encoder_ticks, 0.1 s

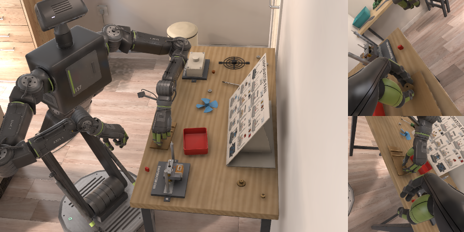R joints 69 58 -72 134 78 -60 6, 341 -104 971, 0 0 -100, 37 93 0, 20, tips 15 29 125, 24 65 125, 6 64 125, -10 40 66, -21 39 60. L joints 60 49 -76 118 66 -54 5, 401 82 886, -1 0 -100, -45 89 0, 10, tips 15 -33 124, 24 -58 125, 7 -59 125, -10 -42 57, -22 -41 52. Torso joints 437. Base. Camera 1368 -888 2193, -51 56 -65, 78 62 -7
2829,2713,1224,3571,2937,1364,2111,20,15,29,125,24,65,125,6,64,125,-10,40,66,-21,39,60,2727,2603,1179,3395,2795,1436,2103,10,15,-33,124,24,-58,125,7,-59,125,-10,-42,57,-22,-41,52,437,0,0,2048

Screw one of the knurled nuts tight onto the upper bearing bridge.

2829,2713,1224,3571,2937,1364,2111,21,15,30,125,24,66,125,6,65,125,-10,41,66,-21,40,60,2728,2576,1181,3381,2769,1427,2135,0,16,-43,121,23,-53,123,6,-55,124,-10,-42,56,-22,-42,51,437,0,0,2048
